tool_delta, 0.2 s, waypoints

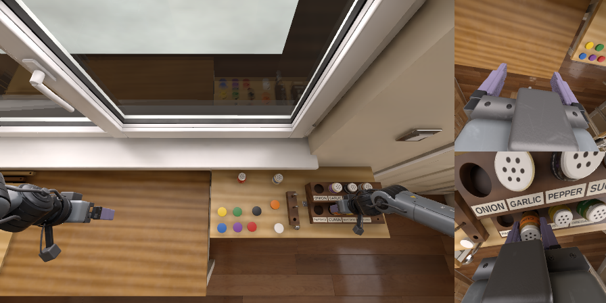R 484 900 81, 0 100 0, 100 0 0, 40. L -388 599 39, 0 100 0, 100 0 0, 94. Base. Head 0 69. Camera 986, 0 93 36, 100 0 0

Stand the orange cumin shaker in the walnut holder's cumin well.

R500500518500500500489 L500500500 B500500500
